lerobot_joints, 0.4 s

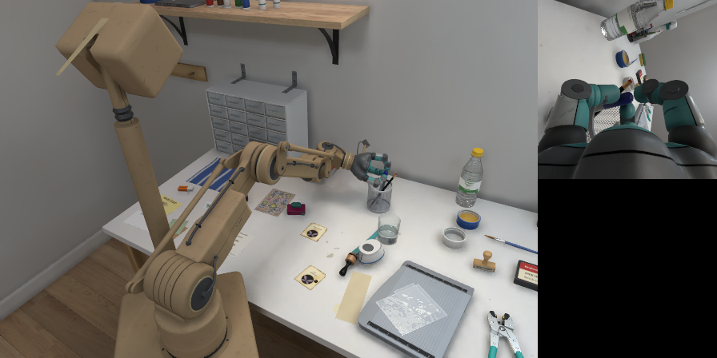R joints -47 73 123 -76 76 138, 713 430 130, 85 -47 -24, -25 -76 60, 21, tips 0 -22 109, 18 10 109, -18 10 108. Torso joints 14. Camera 148 -618 917, 12 82 -56, 98 -20 -8
{"j1.pos": -46.8, "j2.pos": 72.9, "j3.pos": 123.2, "j4.pos": -75.5, "j5.pos": 76.3, "j6.pos": 138.5, "grip.pos": 16, "thumb_x.pos": 0.0, "thumb_y.pos": -21.7, "thumb_z.pos": 108.7, "index_x.pos": 18.0, "index_y.pos": 10.4, "index_z.pos": 108.8, "middle_x.pos": -17.8, "middle_y.pos": 10.2, "middle_z.pos": 108.3, "t1.pos": 14.1}

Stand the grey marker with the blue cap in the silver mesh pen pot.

{"j1.pos": -47.2, "j2.pos": 72.3, "j3.pos": 123.0, "j4.pos": -75.6, "j5.pos": 76.6, "j6.pos": 138.6, "grip.pos": 22, "thumb_x.pos": 0.0, "thumb_y.pos": -25.1, "thumb_z.pos": 109.7, "index_x.pos": 21.5, "index_y.pos": 12.3, "index_z.pos": 109.7, "middle_x.pos": -21.4, "middle_y.pos": 12.6, "middle_z.pos": 109.1, "t1.pos": 14.1}
